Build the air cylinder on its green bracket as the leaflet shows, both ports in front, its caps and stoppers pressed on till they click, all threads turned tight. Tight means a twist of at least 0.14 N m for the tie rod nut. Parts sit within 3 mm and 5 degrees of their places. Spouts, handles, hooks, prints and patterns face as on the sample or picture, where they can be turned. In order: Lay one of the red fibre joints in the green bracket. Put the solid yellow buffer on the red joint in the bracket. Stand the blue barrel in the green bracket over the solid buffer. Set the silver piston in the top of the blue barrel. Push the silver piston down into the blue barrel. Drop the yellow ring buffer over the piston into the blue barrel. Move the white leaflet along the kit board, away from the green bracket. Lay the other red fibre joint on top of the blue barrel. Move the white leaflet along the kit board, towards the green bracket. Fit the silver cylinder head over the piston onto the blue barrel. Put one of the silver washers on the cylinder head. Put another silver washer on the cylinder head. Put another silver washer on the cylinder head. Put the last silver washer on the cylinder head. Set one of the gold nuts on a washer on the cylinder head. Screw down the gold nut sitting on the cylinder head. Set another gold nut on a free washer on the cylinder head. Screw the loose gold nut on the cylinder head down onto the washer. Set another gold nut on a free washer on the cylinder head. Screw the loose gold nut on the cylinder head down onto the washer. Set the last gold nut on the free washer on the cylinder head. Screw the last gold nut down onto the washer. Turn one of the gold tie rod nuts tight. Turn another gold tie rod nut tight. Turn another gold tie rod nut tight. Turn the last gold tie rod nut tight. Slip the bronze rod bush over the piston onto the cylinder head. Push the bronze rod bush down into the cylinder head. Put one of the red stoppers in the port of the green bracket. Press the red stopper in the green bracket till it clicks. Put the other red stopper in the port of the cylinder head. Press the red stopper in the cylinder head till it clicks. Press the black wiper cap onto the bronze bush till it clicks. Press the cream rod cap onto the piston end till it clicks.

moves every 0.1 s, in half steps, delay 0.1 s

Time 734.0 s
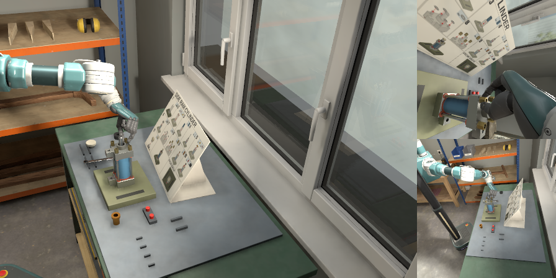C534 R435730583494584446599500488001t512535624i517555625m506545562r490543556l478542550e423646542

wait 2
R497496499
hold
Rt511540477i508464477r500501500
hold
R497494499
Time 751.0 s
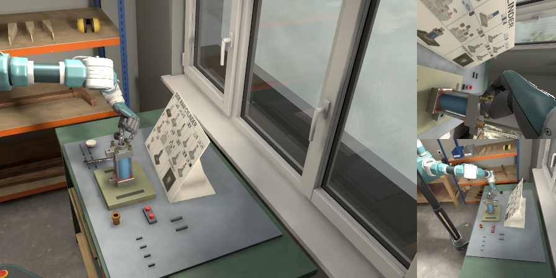C534 R435730584488573433598500483000t513535624i516556625m507545563r490543556l478542550e420647552

R500494500500522500500t510542476i508463476
R500494500500518500500
hold
hold
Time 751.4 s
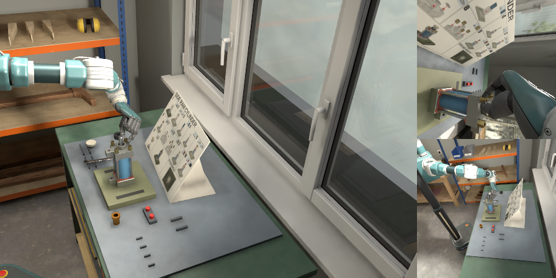C534 R435730584482574435596499473001t512534624i517555625m507545563r490543556l478542550e419648553

R498494501500510500500
R500494500499516503500t512543475i508464477
R500494500499514503500
hold
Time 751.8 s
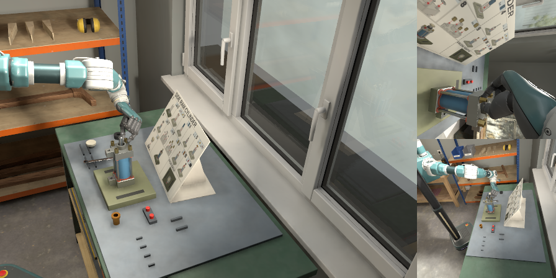C534 R435730584477573436594500466001t512534624i517555624m507545563r490543556l478542550e419649553

hold
Rt514550467i509460472
Rt515554461i511457466
Rt516554460i511456465
Rt516554459i511456464
Ri511456465
R498494501
R497498499500500500500
hold
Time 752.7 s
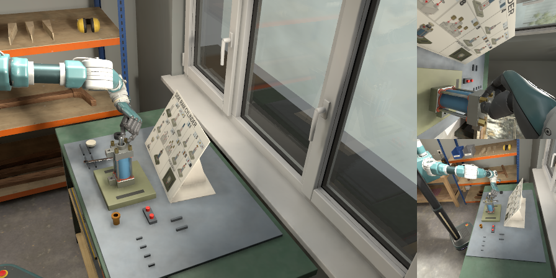C534 R435731584477573436594500466000t512535624i517556624m507545563r490543556l478542550e419649553

hold
hold
R497498499500500500500
hold
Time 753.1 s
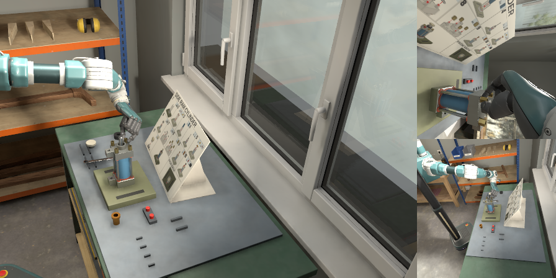C534 R435731584478573435594499467000t511536623i517557624m507545563r490543556l478542550e419649553

Rt517552461i512454466
hold
Rt517551462i510455468
Rt509528488i504475489
Rt499500500i501500500
Rt500499500i500501500
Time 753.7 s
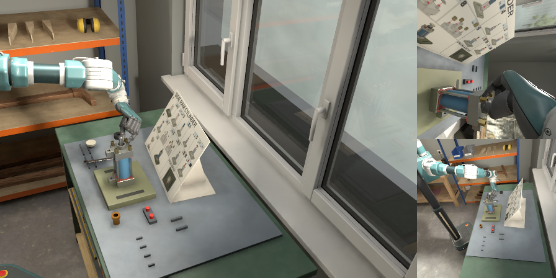C534 R435731583479573435595499467002t511534624i518556624m507545563r490543556l478542550e419649553

Rt500500499i499503500
Rt501500499i499503500
Rt501499499i500503500
Rt501498499i500504500
Rt501498499i500502500
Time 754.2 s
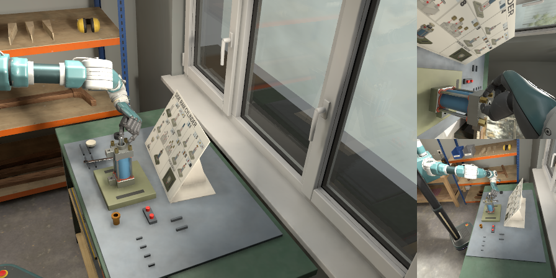C534 R435731584478573436594499467006t511532623i517561624m507545563r490543556l478542550e419649553

Rt500499500i499499500
Rt500498501m500500502r500499501l500499501
Rt501498501i499500500m500499506r500497503l501497503
Rt502499501i499502501m500497505r500498506l500499504
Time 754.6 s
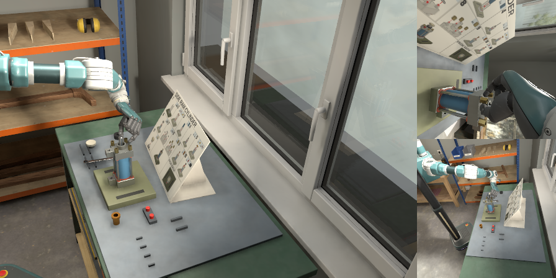C534 R435731584478573436594499467009t512529623i516561624m507544565r490541557l478541552e419649553

Rt503500501m500499506l501498504
R497490499i499502501m500501504r500500503l501499505
R499474498i500501500m500501504r500500502
R499460498r500500502l500501503
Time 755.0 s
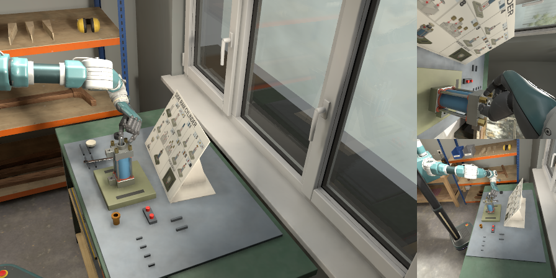C534 R435729584478573435594499467010t515529624i515564625m507543571r490540563l479539557e420648553

R497454497m499500502r500500502l500500502
R497460497m499500502r500500502
R497468499r500500502e502476499
R497480499
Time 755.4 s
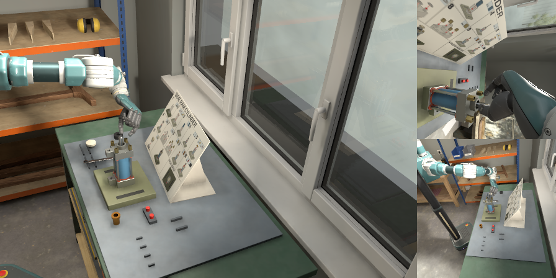C534 R435721583478573436594499467010t515529624i515565625m506543574r490540565l479539559e421644550

R496490499499500498500
hold
R497498499
hold
Re498494507
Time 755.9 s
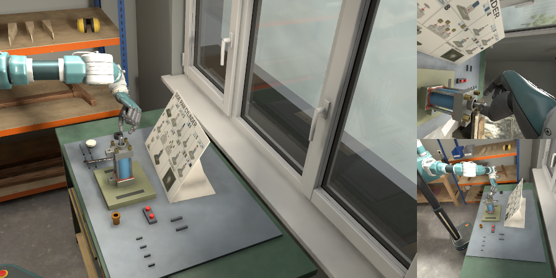C534 R435720583478573435594499467010t515529624i515565625m506543574r490540566l479539559e421643551

Re496478514
Re495468521
hold
hold
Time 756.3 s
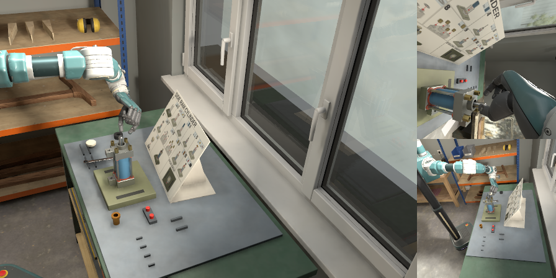C534 R435720584479573435594499467010t515529624i515565625m506543574r490540566l479539559e420638553

R499498496
hold
hold
Re484454539
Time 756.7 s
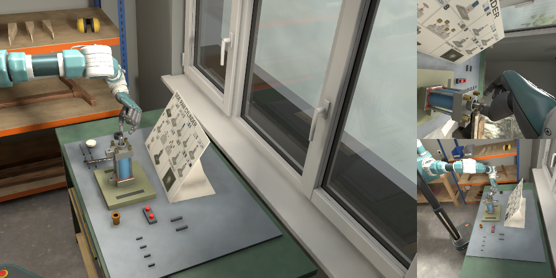C534 R435720583478573436594499467010t515529624i515565625m506543574r490540566l479539559e420638553

hold
hold
hold
R499490496500506500500t500499500i499501500
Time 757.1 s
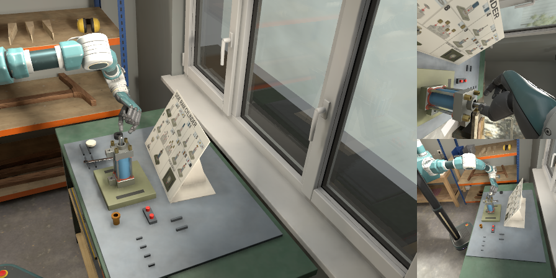C534 R435719584478573436594499467010t515529624i515565625m506543574r490540566l479539559e418632558

R499478496500512500500
R502466493500520500500i500501500e507504483
R505458485500526500500
R512460473502532499500
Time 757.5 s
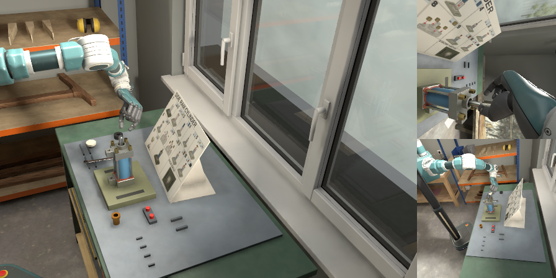C534 R436714582470573439589499455012t514528624i515566625m506543574r490540566l479539559e419632554

R517462462502534499500
R518472455500534500500
R518482455500534500500
R517500462500536500500
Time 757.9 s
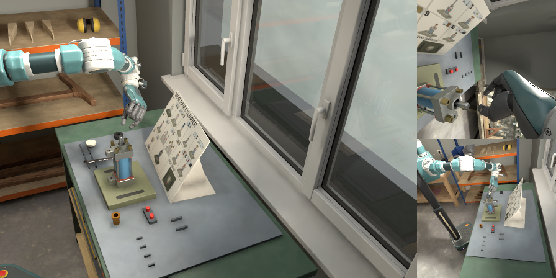C534 R439708574456574449575500434012t514528624i515566625m506543574r490540566l479539559e422631546

R512516473500536500500
R507534483500534500500
R500546489502534499500
R498550494502530499500e495530521
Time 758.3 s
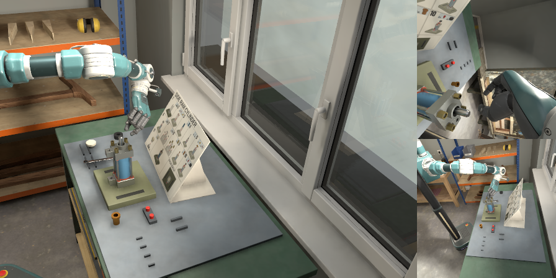C534 R441714571444574462556500417012t514528624i515566625m506543574r490540566l479539559e422636545

R498544494500526500500
R497534497500520500500
R497524497502514499500
hold
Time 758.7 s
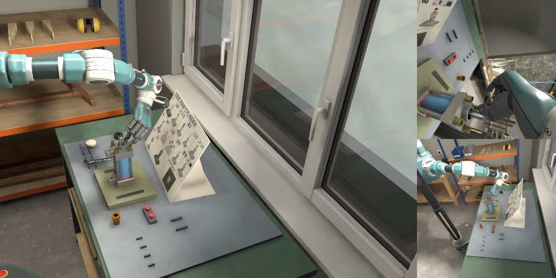C534 R441722571439574471543500410012t514528624i515566625m506543574r490540566l479539559e421641548

R497502497500502500500
hold
R496498499
hold
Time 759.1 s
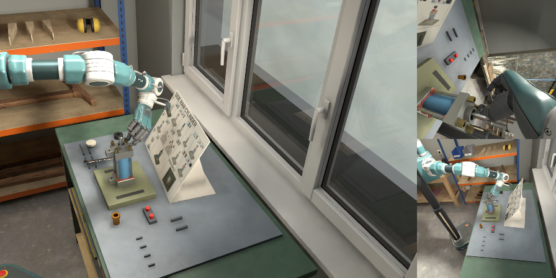C534 R441723571439574472542500409012t514528624i515566625m506543574r490540566l479539559e421641548

hold
R496508501
R496518506501500497500
R496524506
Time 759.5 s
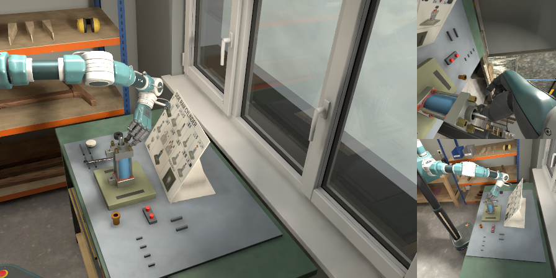C534 R441725571439574472542500409012t514528624i515566625m506543574r490540566l479539559e421642550

R496524501
R497522499
R496518499
R495510498
